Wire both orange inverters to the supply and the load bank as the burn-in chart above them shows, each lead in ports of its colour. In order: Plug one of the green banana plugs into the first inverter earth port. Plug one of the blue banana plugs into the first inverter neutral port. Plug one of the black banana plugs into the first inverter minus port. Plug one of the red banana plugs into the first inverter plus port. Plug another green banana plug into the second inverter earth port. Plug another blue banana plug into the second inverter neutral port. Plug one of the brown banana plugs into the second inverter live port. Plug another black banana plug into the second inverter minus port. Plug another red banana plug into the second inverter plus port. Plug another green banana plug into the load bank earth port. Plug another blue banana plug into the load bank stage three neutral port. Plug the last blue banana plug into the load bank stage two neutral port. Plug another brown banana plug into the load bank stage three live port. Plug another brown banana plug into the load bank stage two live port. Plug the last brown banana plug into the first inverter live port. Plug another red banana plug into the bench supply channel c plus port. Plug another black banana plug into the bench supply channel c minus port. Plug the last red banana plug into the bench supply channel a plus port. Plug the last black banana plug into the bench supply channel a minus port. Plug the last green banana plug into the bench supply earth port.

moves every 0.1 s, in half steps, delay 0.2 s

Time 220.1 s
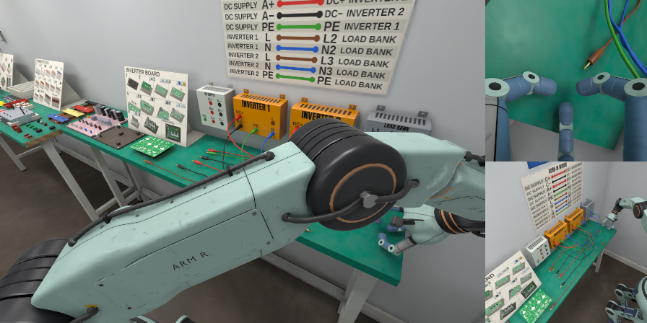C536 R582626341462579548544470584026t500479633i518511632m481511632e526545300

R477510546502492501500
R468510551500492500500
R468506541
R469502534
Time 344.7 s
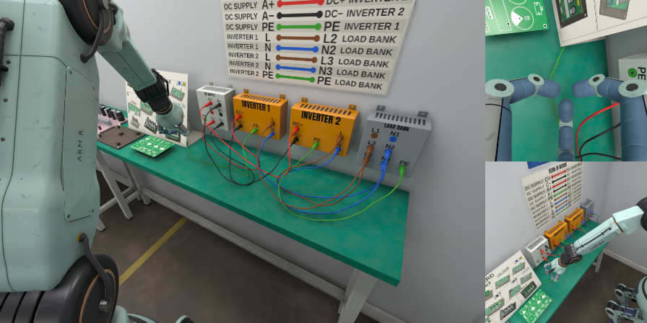C536 R437603442504585553593478529017t500484632i514508633m486508633e445500336

R504572529496500499500
R508552522497502500500
R506532515
R504514508
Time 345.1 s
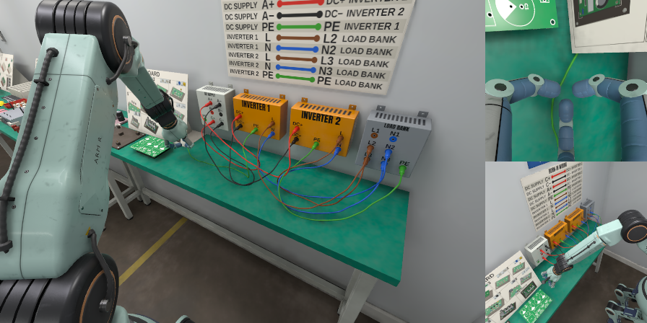C536 R436620449506587548592476532017t500484632i514508633m486508633e442512349

R503504503
hold
hold
R501506506
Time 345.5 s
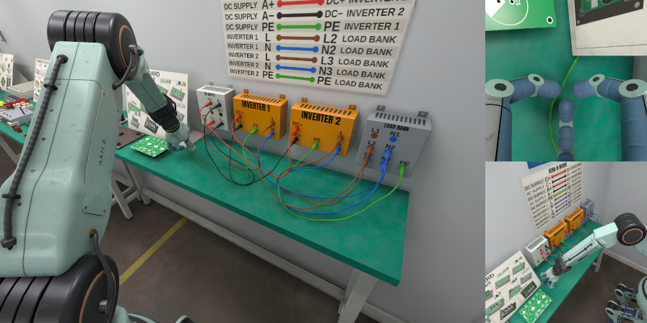C536 R437623450506587548592476532017t500484632i514508633m486508633e442516352

R501514511
R503518513
R502518510
R501518508
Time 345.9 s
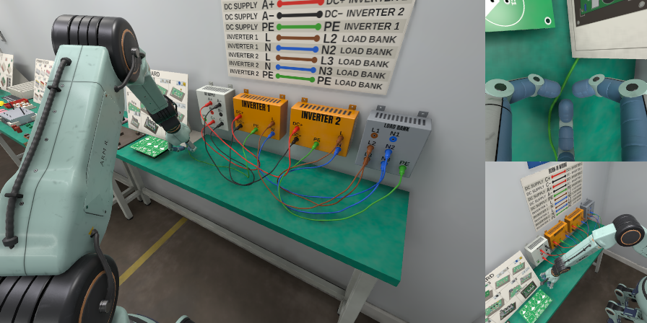C536 R437625452506588548592476532017t500484632i514508633m486508633e442517354

R501518508
R501516506
R500510500
R500504500501500498500
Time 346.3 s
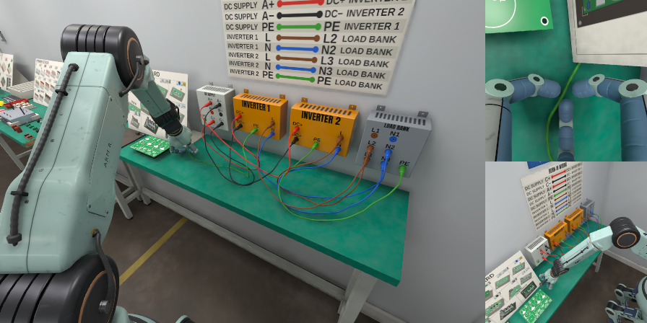C536 R438629454506588548592476532017t500484632i514508633m486508633e442521356

hold
hold
Rt500504500i496497500m504497500
hold
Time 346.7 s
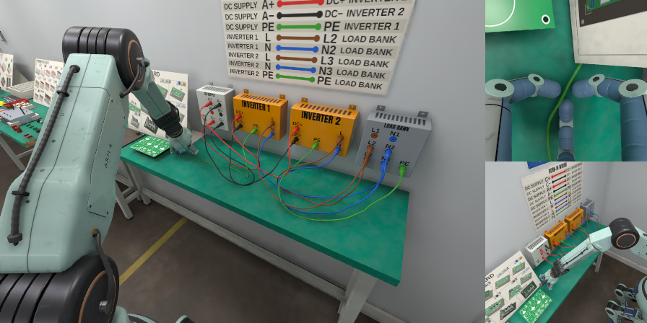C536 R438630454507587548592475532016t500484632i514508633m486508633e442521357

Rt500504500i496497500m504497500
Rt500504500i495497500m505498500
Rt500504500m505498500
Rt500505500i495497500m505497500
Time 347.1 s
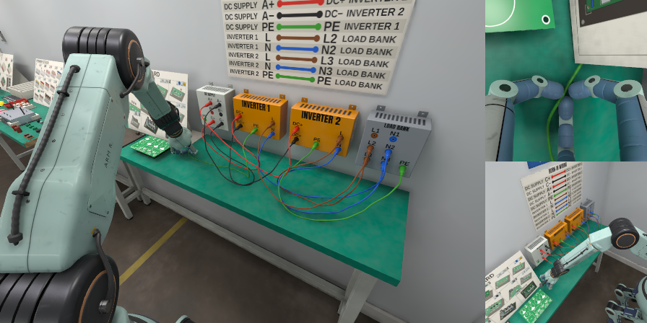C536 R438630454507587548592475532008t500488632i511506633m489506633e442522357

Rt500505500i495497499m505497499
Rt500506499i494497499m501499499
Rt500501498i494496498m501499498
Rt500506496i492495494m508495494
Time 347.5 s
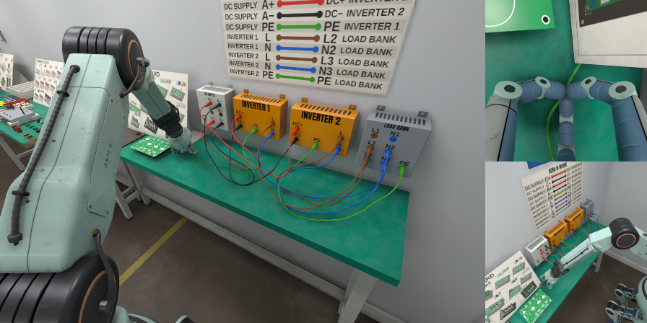C536 R438630454507587548592475532002t500491634i507504635m492505635e442521357

Rt500509494i489493490m512492491
hold
Rt500509494
Ri489493490m511493492
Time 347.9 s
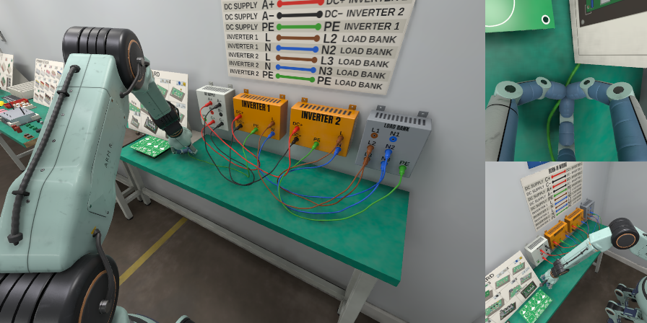C536 R438630454507587548592475532000t500492634i506504635m493505633e442522357

Ri489492489
Rt500509493m512493491
Rt500510493i488492488
Rm512492491
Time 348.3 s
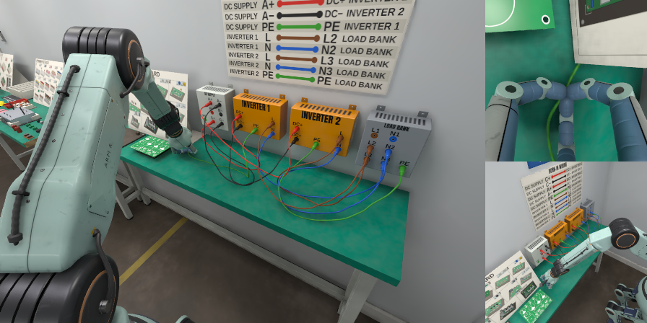C536 R438630454507587548592475532000t500492634i506505635m493504633e442522357

Ri488491488
Rt500510492m513492490
Ri487490487
Rt500511492
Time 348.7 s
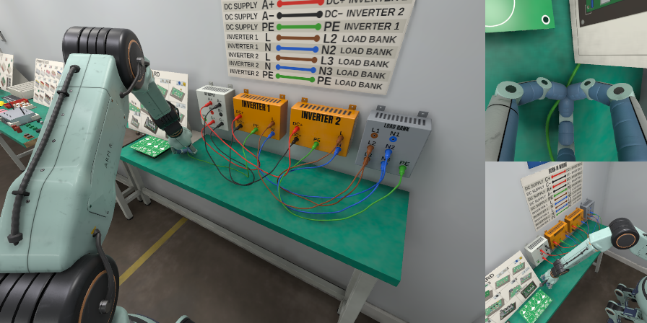C536 R438630454507587548592475532000t500492634i505505635m493504633e442522357

Ri487490486m514492489
R501496498i486490486
R504494495
R504494498t500512491i486489485m514492488
Rm515492488
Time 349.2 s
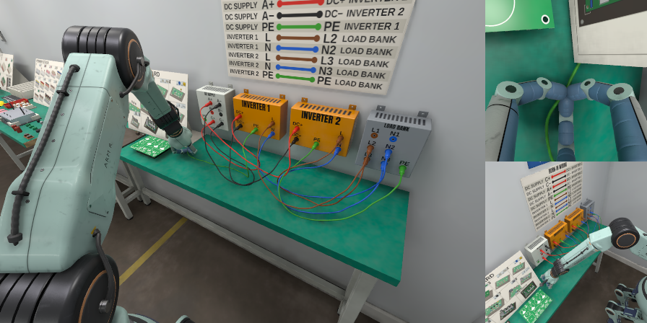C536 R438630453507587548592475532000t500492634i505505635m493504633e442521356

Ri485489485
Ri485489484m515491487
Rm516491487
R500500497500502500500t500513490i484488483m516491486
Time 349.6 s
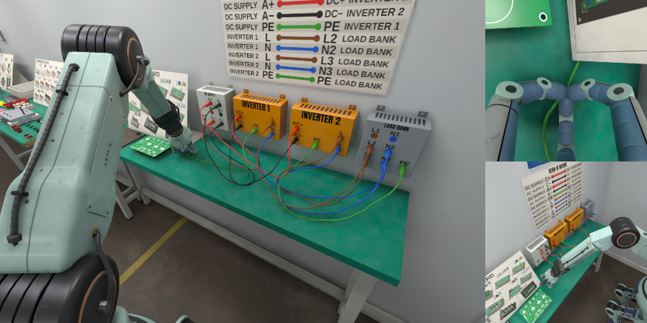C536 R438629453507587548592475532000t500492634i505505635m493504633e442521356

R508498491500504500500
R514494483500506500500m517491486
R516492477503510500500i484488482m517490485
R516492469503512500500t500514489
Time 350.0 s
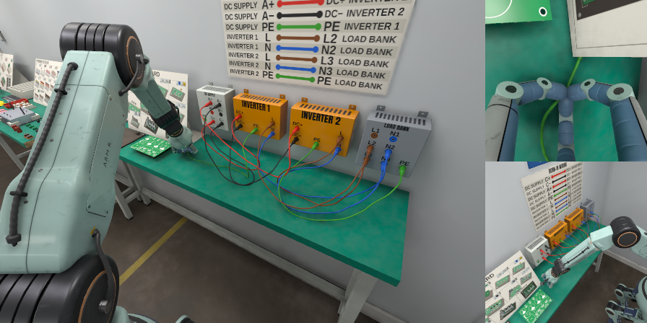C536 R439629452508587548592475530000t500492633i505506635m494503633e443520356

R511494462503512500500i484488483
R506494461501512498500m518491484
R503498474501508498500i483487482m518490484
R501500493
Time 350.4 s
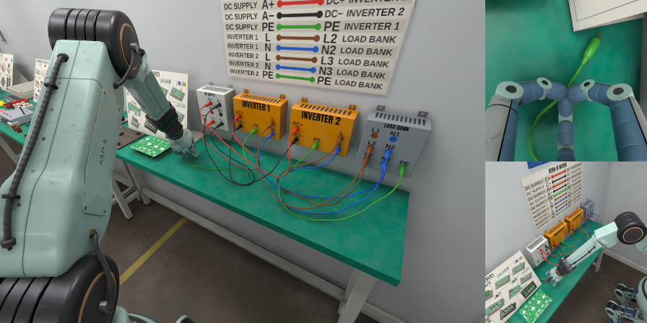C536 R442627445512586550594474521000t500492633i504505634m494503633e443515352

hold
Rt500515488
hold
hold
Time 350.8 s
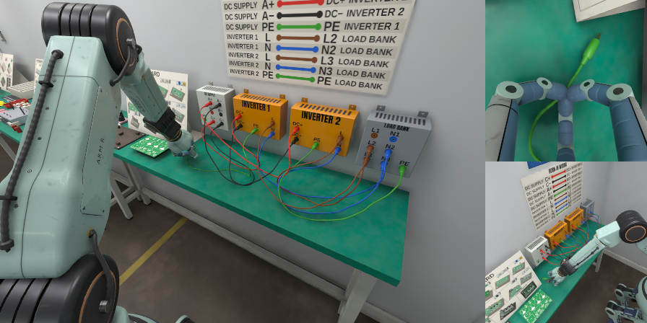C536 R443627443514586550595474519000t500492633i504505634m494503633e443513350

R500506500m518490483
R500512500
Rt500509491i489491487m513494488
R501502498500502500500t500499497i500497495m501500496
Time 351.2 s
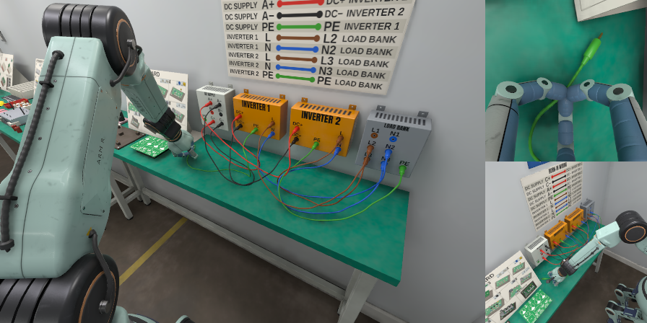C536 R443627443514586550595474519000t500492633i504505634m494503633e443514351

Rt500493499i509502498m493505499
Rt500492500i511504500m492505501
Rt500492501i510504501m492505502
Rt500496500i505502501m496502501
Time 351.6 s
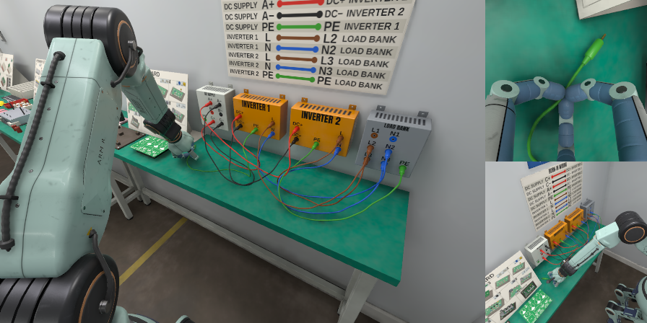C536 R443629443514586549595474518002t500490632i506504631m492505631e443514351

Rt500499500i501501500m499501500
Rt500501500
R500498500i499500500
R499494502500498500500
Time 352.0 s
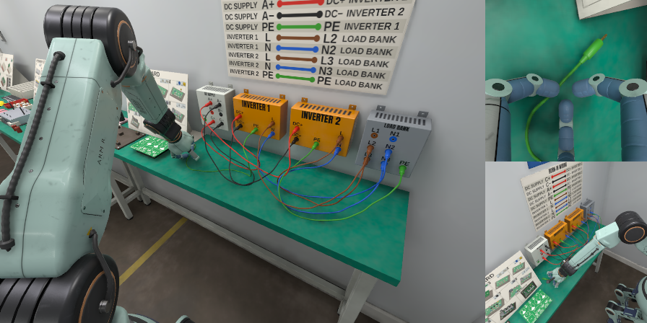C536 R443628443514586549595474518018t500483632i514508632m485508633e443514351

R497482513507494498500
R497476526515490497500m501499500
R496480536517490498500
R496486539514490499500
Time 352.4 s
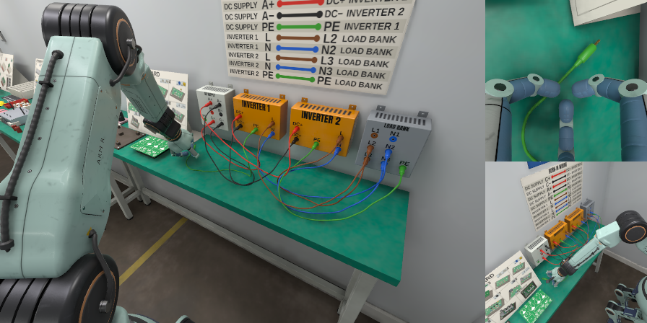C536 R442626445514584553594472520017t500484633i514508632m486509633e443513350

R497492526
hold
hold
hold
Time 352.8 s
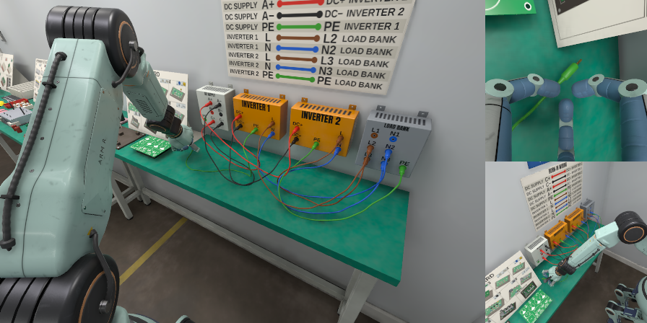C536 R442623451511579560592469523016t500484633i514508632m486508633e443514351

R501506508501502498500
R500512516501504498500
R499516517500504500500
R500516516500504500500
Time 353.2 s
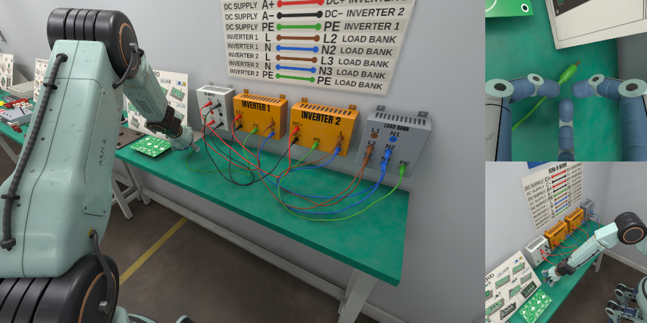C536 R442624452513579560592469522016t500484633i514508632m486508632e443515352

R503516513
R502518510
R501518506
R500514503
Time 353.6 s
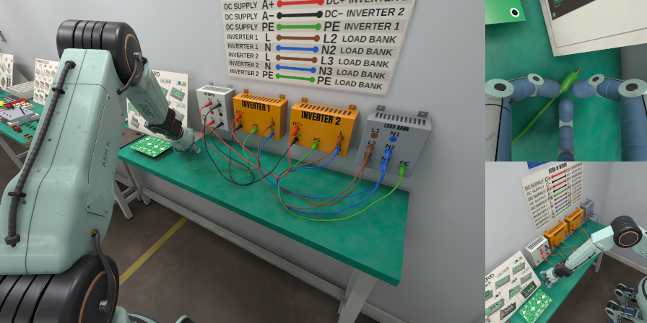C536 R442628455514579560593469520016t500484633i514508632m486508632e442519355

R500508500
hold
Rm499500500
Rt500504500i496498500m504497500
hold
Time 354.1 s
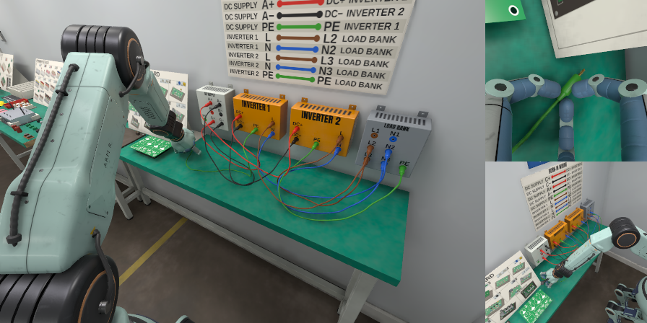C536 R442629456514579560593469519015t500485632i514508632m487508632e442521356

Rt500504500i496498500
Rt500504501i496497500m504497500
Rt500504501i496497500m504497500
Rt500501499i497498498m503498498
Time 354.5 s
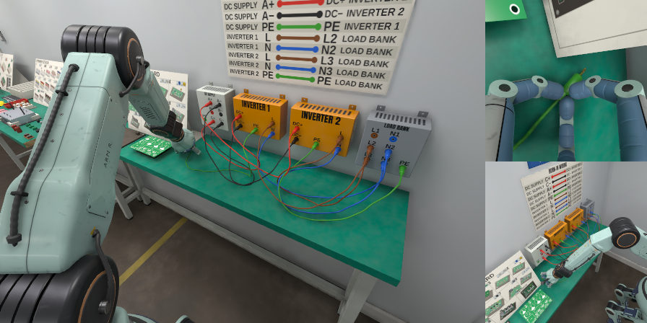C536 R442629456514579560593469519008t500488632i510506632m490506632e442521356

Rt500506494i490495492m509494491
Rt500511490i485491486m515491485
Rt500512490i484491487m516490484
Rt500511492i489494492m514491487
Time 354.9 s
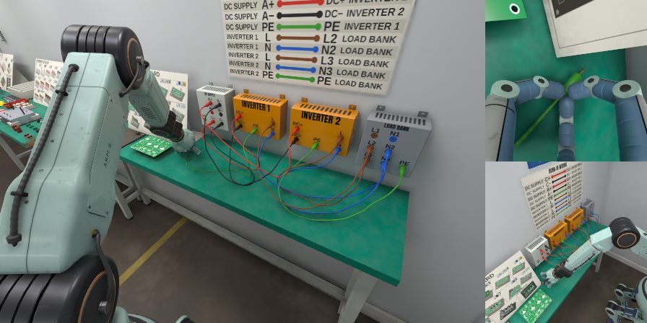C536 R442629456514579560593469519005t500489633i509505632m491505633e442521356

Ri488494492m516490487
Rt500512491i488493490m516489485
Rm517489485
Rt500513491i487493490
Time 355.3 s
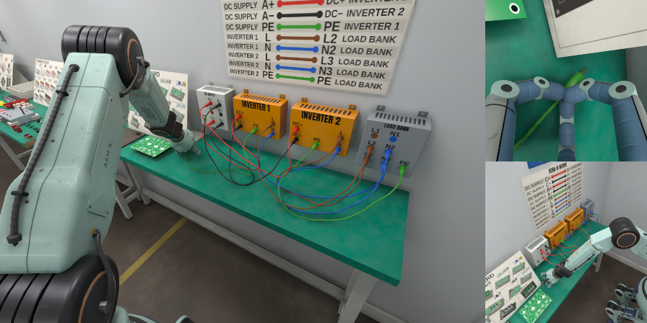C536 R442630456514579560593469520001t500490632i505502628m492506632e442521356

hold
hold
hold
hold
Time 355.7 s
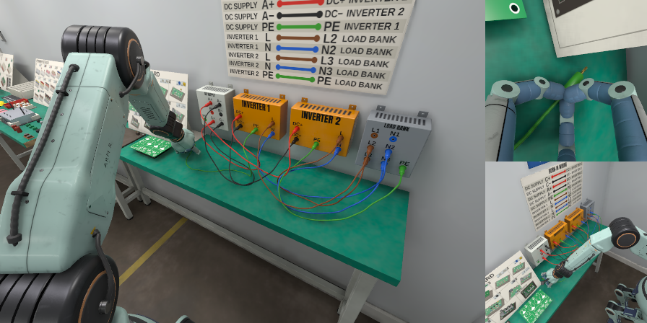C536 R442630456514579560593469519000t500490632i505502629m492506633e442521356

R502498501
R500492500t500513490m518489484
R498484499t500512491i488494491m516490486
R497478497t500510493i491495494m513491489
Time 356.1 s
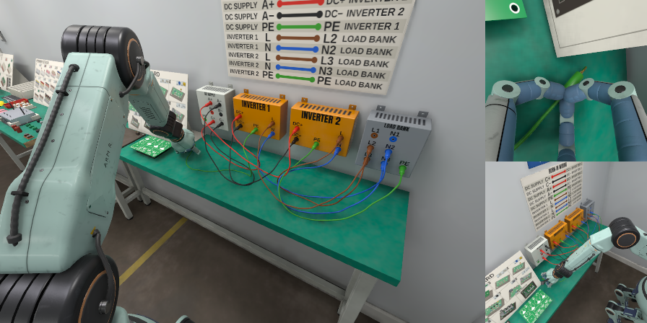C536 R442630456514579560593469519000t500490632i505502629m492506633e442521356

R495476493
R493474489
R493478489
hold
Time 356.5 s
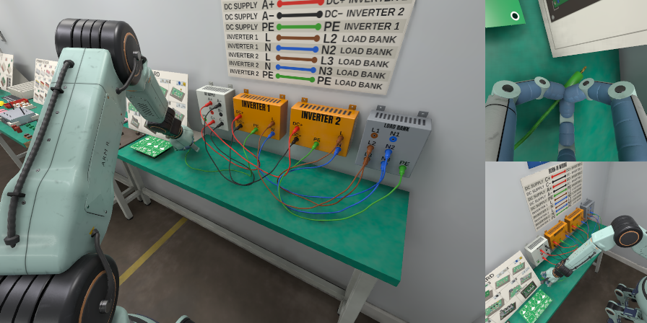C536 R441625455514579560593469519000t500490633i505502630m492505633e442518354

R498498499
hold
hold
R498478499503500500500
